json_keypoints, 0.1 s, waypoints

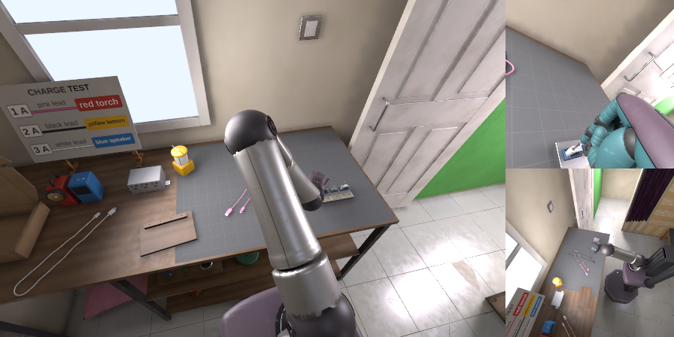R 508 -247 72, 25 -22 -94, 71 -62 33, 0, tips 21 44 80, 17 48 125, 6 43 74, -10 40 66, -22 39 60. Base. Camera 20 133 808, 65 -18 -74, -26 -97 0
{"arm": {"points": [477.6, -220.7, 184.8, 500.5, -240.4, 68.2, 514.8, -252.8, 74.9], "thumb": [21.0, 44.3, 80.4], "index": [17.1, 48.2, 124.7], "middle": [6.2, 43.5, 74.5], "ring": [-10.3, 40.4, 65.8], "little": [-22.1, 38.8, 59.6]}, "base": [0.0, 0.0, 0.000]}

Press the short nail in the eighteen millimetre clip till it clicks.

{"arm": {"points": [476.1, -232.2, 204.5, 499.0, -251.9, 87.9, 513.3, -264.3, 94.6], "thumb": [20.6, 44.2, 80.2], "index": [16.8, 48.4, 124.9], "middle": [6.2, 43.5, 74.3], "ring": [-10.4, 39.6, 66.2], "little": [-22.0, 38.8, 59.5]}, "base": [0.0, -0.3, 0.000]}
